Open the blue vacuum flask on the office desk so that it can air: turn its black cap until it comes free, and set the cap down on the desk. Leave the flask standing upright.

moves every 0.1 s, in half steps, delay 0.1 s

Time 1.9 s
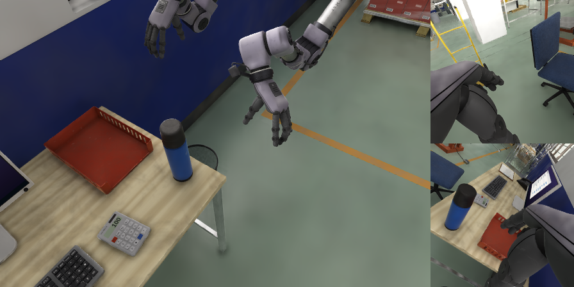C551 R458634462500600500442500419096t515488623i526605624m505606625r484606622l460602603e473648533 L525656385476593472430504572096t515512623i526395624m505394625r484394622l460398603e570654469

hold
B499500506
B497500520
B494501535
B493501541
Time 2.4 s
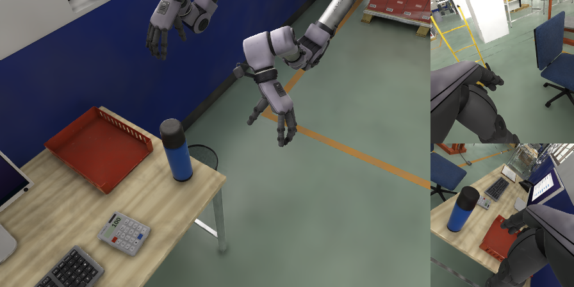C551 R462634457500600500446500416096t515488623i526605624m505606625r484606622l460602603e475648529 L534656383478593471427504568096t515512623i526395624m505394625r484394622l460398603e574654469

B494501532
B497500514
hold
hold
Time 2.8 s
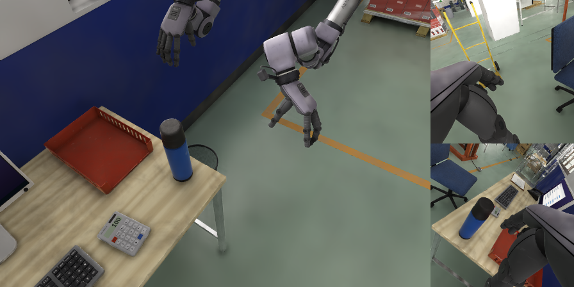C551 R468634452500600500451500413096t515488623i526605624m505606625r484606622l460602603e476648524 L544656382479593470423503564096t515512623i526395624m505394625r484394622l460398603e579654471

hold
hold
hold
hold
R500504500 L500504500
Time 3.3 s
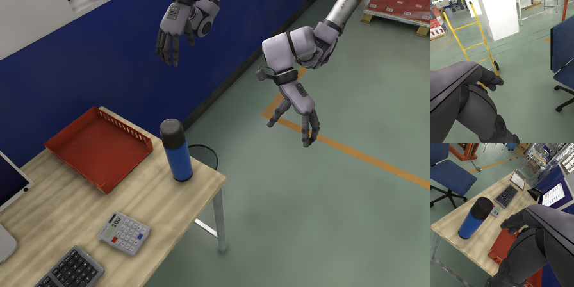C551 R468634452500600500451500413096t515488623i526605624m505606625r484606622l460602603e476648524 L544656382479593470423504564096t515512623i526395624m505394625r484394622l460398603e579654471

R500512500e500514500 L500514500e500514500
R500526500e500526498 L500526500e500526500
R500536500e500538498 L500538500e500538500
R500546500e502544502 L500544500e502542500
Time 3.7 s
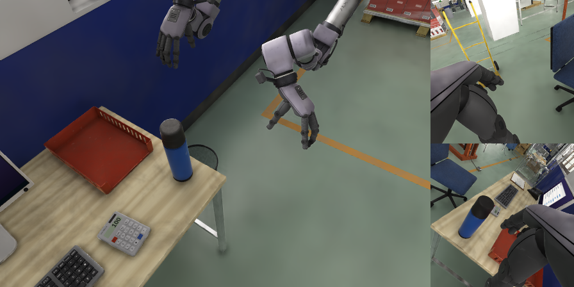C551 R468638452500600500451500413096t515488623i526605624m505606625r484606622l460602603e476653524 L544660382479593470423504564096t515512623i526395624m505394625r484394622l460398603e579658471

R500554500e504550506 L500554500e504548502
R500552500e502548504 L502552500e502546502
R500544500e500544502 L500546500e502544502
R500542500e500542500 L500542500e500542500
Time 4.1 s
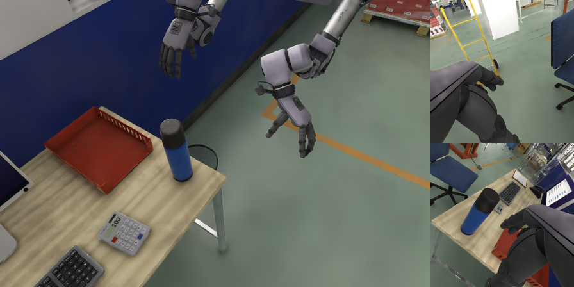C551 R468649452500600500451500413096t515488623i526605624m505606625r484606622l460602603e477663525 L544671382480593470423504564096t515512623i526395624m505394625r484394622l460398603e580668471

R500540500e500540498 L500538500e498542500
R500542500e500542500 L500542500e500542500
R500540500e500540498 L500538500e500540500
R500540500e500540500 L500540500e500542500
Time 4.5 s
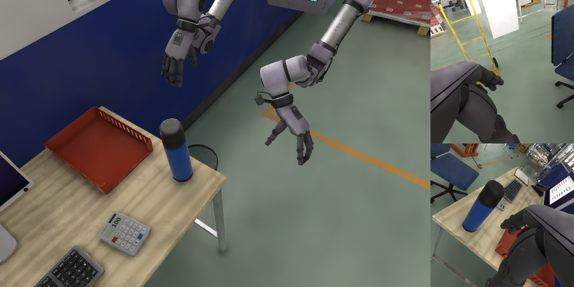C551 R468657452500600500451500413096t515488623i526605624m505606625r484606622l460602603e477672525 L544680382479593470423504564096t515512623i526395624m505394625r484394622l460398603e580677471

R500542500e500542500 L500542500e500542500
R500544500e500544500 L500544500e500544500
R500540500e500542498 L500540500e500542500
R500542500e500542500 L500542500e500542500
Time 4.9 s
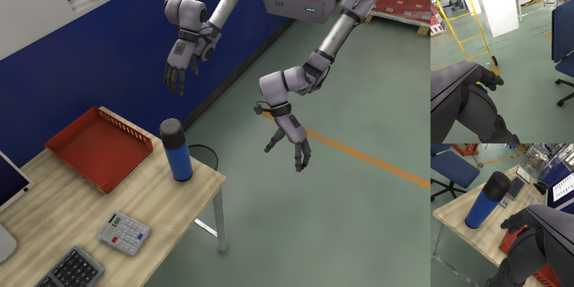C551 R468666452500600500451500413096t515488623i526605624m505606625r484606622l460602603e477681525 L544688382479593470423504564096t515512623i526395624m505394625r484394622l460398603e580685471

R500542500e500542500 L500542500e500542500
R500542500e500542500 L500542500e500542500
R500540500e500542500 L500540500e500542500
R500536500e498540496 L500538500e498540500
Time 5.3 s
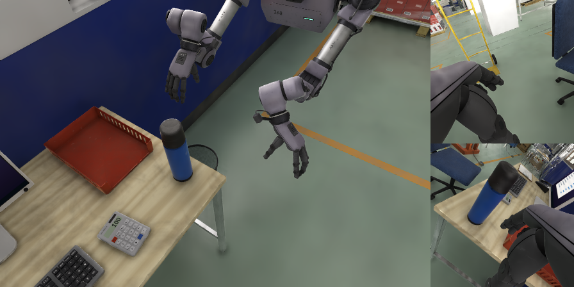C551 R468675452500600500451500413096t515488623i526605624m505606625r484606622l460602603e477690525 L544697382479593470423504564096t515512623i526395624m505394625r484394622l460398603e580694471

R500526500e496534492 L500528500e496538496
R500514500e496520494 L500514500e496522498
hold
hold
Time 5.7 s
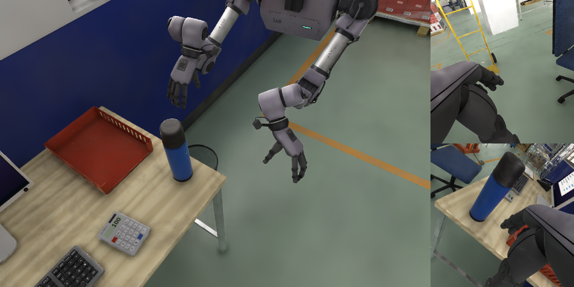C551 R468680452500600500451500413096t515488623i526605624m505606625r484606622l460602603e476694524 L544702382479593470423504564096t515512623i526395624m505394625r484394622l460398603e579699470

hold
hold
hold
R509494486490502494500 L506504492496496500500
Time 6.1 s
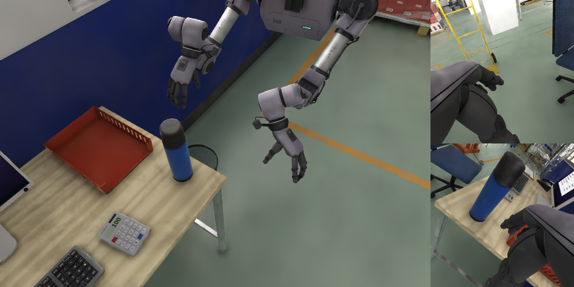C551 R468680452500600500451500413096t515488623i526605624m505606625r484606622l460602603e476694524 L544702382479593470423504564096t515512623i526395624m505394625r484394622l460398603e579699471

R519486469481504485500 L515508483490492500500
R532476453471508475500 L523512473484488499500
R543466442464510464500 L530512467480484499500
R547456440458510456500 L534512464476482499500
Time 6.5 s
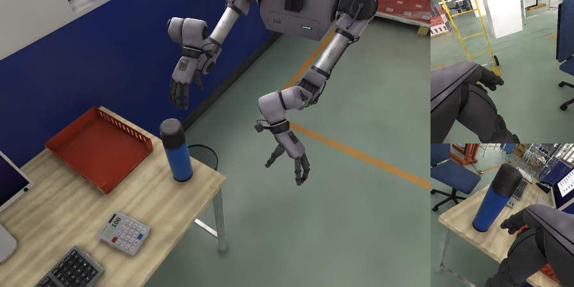C551 R473676444513598484447493416096t515488623i526605624m505606625r484606622l460602603e478694522 L547704378482590461419509558096t515512623i526395624m505394625r484394622l460398603e581701470

R551448440456510450500 L536512460472482501500
R551442446459508444500 L538510460468484501500
R548436450461508440500 L540508460466486500500
R542430458465508440500 L536506462466488500500
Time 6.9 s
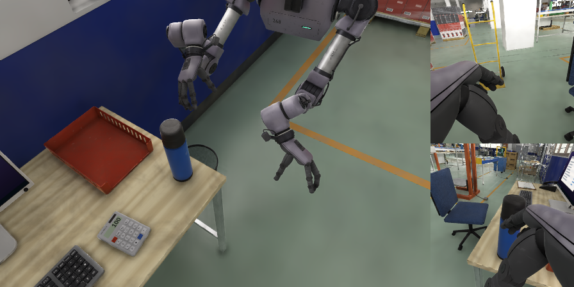C551 R485664431544578456438491422096t515488623i526605624m505606625r484606622l460602603e480694519 L555705369488580442413520545096t515512623i526395624m505394625r484394622l460398603e586704471

R540424464465506436500 L534506462466490500500
R535420470467504432500 L532504461464492500500
R527422475471502433500 L530500463462496502500
R521418481473500431500 L526500467462500502500
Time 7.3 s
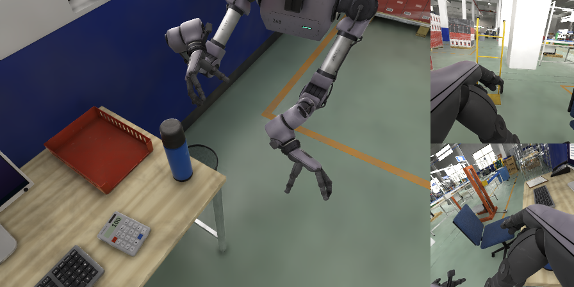C551 R494646423570539440434503425096t515488623i526605624m505606625r484606622l460602603e482694517 L563705360492563423410529533096t515512623i526395624m505394625r484394622l460398603e591706471

R515416487475498427500 L521498469462504502500
R506416492477496425500 L513496471462508504500
R498418494479494425500 L507496474464512506500
R488420497481492425500 L501496476466516506500
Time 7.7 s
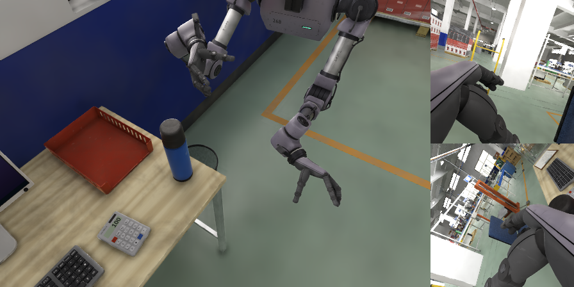C551 R497626421578488439442524422096t515488623i526605624m505606625r484606622l460602603e485694514 L566704353487539409410535527096t515512623i526395624m505394625r484394622l460398603e596708471

R482422501482492423500 L495494480468518509500
R474426503482488423500 L487496483470522509500
R468432505483486425500 L483498485474526509500
R460436506486484423500 L476500489477528511500
